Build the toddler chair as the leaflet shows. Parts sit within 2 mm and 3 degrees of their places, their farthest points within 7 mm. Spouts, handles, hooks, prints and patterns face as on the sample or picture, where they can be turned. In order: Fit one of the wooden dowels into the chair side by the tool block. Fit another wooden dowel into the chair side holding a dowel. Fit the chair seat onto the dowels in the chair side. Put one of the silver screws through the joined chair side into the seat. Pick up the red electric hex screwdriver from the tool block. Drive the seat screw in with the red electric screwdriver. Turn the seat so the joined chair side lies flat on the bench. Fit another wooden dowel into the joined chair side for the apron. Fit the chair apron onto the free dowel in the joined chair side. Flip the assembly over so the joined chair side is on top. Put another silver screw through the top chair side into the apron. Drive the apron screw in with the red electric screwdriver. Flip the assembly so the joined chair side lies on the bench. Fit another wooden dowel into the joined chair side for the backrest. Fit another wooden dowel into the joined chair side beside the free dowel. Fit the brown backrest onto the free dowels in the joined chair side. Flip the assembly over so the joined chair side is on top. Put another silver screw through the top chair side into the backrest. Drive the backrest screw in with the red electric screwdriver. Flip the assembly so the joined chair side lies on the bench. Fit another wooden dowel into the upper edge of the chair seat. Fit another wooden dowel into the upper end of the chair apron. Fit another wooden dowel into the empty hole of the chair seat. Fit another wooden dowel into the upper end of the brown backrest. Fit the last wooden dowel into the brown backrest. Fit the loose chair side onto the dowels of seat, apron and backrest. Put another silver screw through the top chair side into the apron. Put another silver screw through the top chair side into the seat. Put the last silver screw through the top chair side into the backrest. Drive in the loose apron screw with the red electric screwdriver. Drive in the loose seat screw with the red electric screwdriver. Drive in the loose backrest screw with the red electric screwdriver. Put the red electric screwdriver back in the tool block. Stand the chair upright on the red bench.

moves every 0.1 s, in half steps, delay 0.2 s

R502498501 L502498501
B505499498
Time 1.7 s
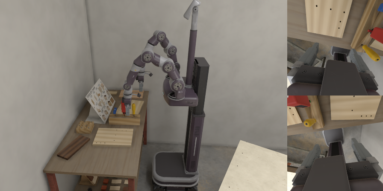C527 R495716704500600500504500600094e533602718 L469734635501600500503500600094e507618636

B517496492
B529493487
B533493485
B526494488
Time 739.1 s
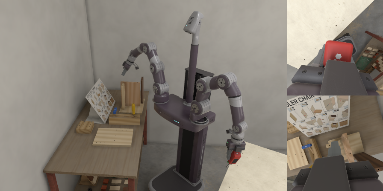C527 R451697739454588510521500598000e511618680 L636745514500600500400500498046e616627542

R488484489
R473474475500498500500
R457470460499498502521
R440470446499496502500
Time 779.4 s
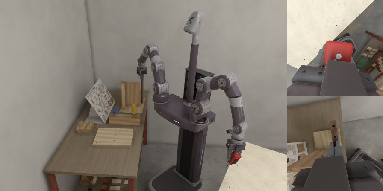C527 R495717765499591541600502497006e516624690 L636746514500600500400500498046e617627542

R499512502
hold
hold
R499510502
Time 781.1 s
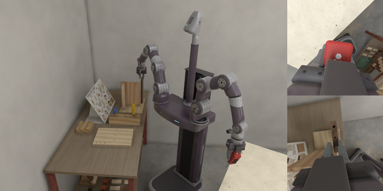C527 R495716766500591541600502496020e516624690 L636745515500600500400500498046e617627542

R498492492
R499496494
R499500494
hold
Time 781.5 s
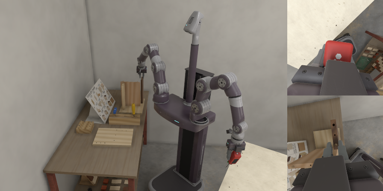C527 R495713764500591541600502496020e516622688 L636745514500600500400500498046e617627542

hold
hold
R500500500500500500480
hold
R498498499
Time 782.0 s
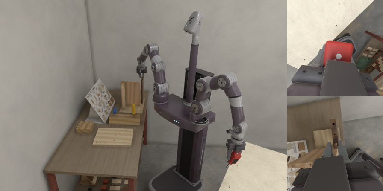C527 R495713763500591541600502497020e516622687 L636745515500600500400500498046e617627542

hold
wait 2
R498502499
R498504499
R500506500
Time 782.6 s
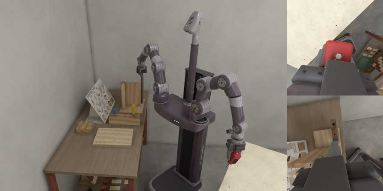C527 R495713763500591541600502497000e516622687 L636745515500600500400500498046e617627542

R500510500
R497514501
R497516501
R499518502
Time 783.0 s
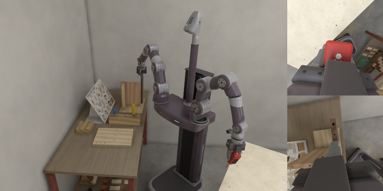C527 R495715763500591541600502497000e516622688 L636745515500600500400500498046e617627542

R499524502
R498526503
R498530503
R498534503
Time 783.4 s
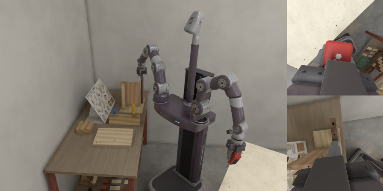C527 R495716763500591542600502497000e516623689 L637746514500600500400500498046e617627542

R498536503
R499538504
hold
hold
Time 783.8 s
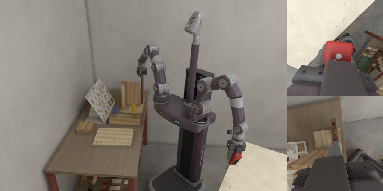C527 R495716763499590543600503497000e515623689 L637746514499600501400499498046e616627542

R499536504
hold
R499534504
hold
R499532504
hold
R499530504
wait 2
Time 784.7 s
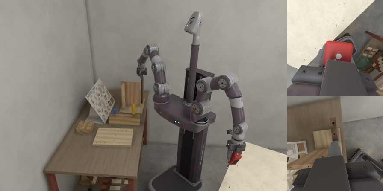C527 R495717763499591543600502497000e515623689 L637746514500600501400500498046e616627543

R499524504
R499516504
R501500503
R504484498
R513466487500498500500
R520462470
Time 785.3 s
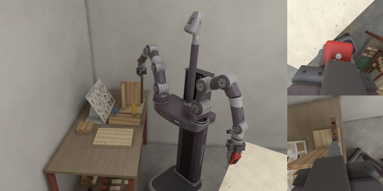C527 R495716763500591541600502496000e516623689 L636746514500600500400500498046e616627543

R514472449502492501500
R501484433502486501521
R477494420500482500500
R452500413500476500500
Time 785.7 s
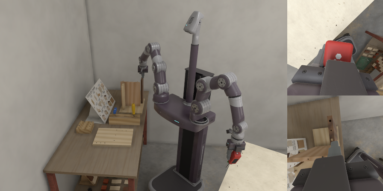C527 R498710757498591541600502500000e519618681 L637745515500600500400500498046e616627543

R436500412502474501500
R426498417502474501500
R417498423500474500500
R409498427500474500500
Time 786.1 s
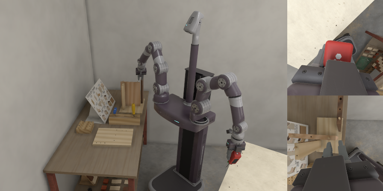C527 R490709739491590542599503516021e521613668 L636745514500600500400500498046e616627542

R406502428501472503500
R405502430501472503500
R404502431499474502500
R405502430499474502500
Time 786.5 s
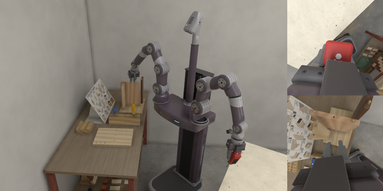C527 R471708723482589541594502535021e518612662 L636745514500600500400500498046e617627542

R405500430501472503500
R402500430501472503500
R405502430502474501500
R405500430502474501500
